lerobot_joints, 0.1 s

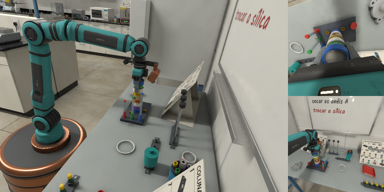R joints 0 4 92 0 83 4, 700 0 167, 0 0 -100, 7 100 0, 59. Camera 855 -831 588, -12 87 -49, 98 18 7
{"j1.pos": -0.1, "j2.pos": 3.9, "j3.pos": 92.4, "j4.pos": -0.1, "j5.pos": 83.5, "j6.pos": 4.1, "grip.pos": 53}

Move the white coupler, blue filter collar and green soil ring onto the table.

{"j1.pos": -1.0, "j2.pos": 4.3, "j3.pos": 88.7, "j4.pos": -0.1, "j5.pos": 86.8, "j6.pos": 5.1, "grip.pos": 49}
